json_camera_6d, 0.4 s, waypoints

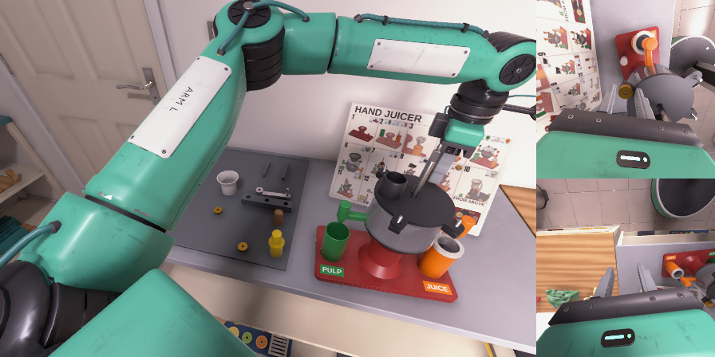R 604 102 193, 0 77 64, -99 -7 9, 43. L 344 -14 494, 0 77 64, -53 55 -65, 35. Base. Head 36 40. Camera 566, 0 -76 -64
{"right": {"position": [0.604, 0.102, 0.193], "rotation": [-0.111, 0.640, -0.760, -0.994, -0.071, 0.085], "gripper": 0.043}, "left": {"position": [0.344, -0.014, 0.494], "rotation": [0.849, 0.340, -0.405, -0.529, 0.546, -0.650], "gripper": 0.035}, "base": [0.000, 0.000, 0.000], "head": [0.630, 0.698]}

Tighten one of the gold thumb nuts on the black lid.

{"right": {"position": [0.604, 0.102, 0.193], "rotation": [-0.111, 0.646, -0.755, -0.994, -0.080, 0.078], "gripper": 0.043}, "left": {"position": [0.344, -0.014, 0.494], "rotation": [0.579, 0.526, -0.623, -0.815, 0.371, -0.445], "gripper": 0.016}, "base": [0.000, 0.000, -0.001], "head": [0.629, 0.698]}
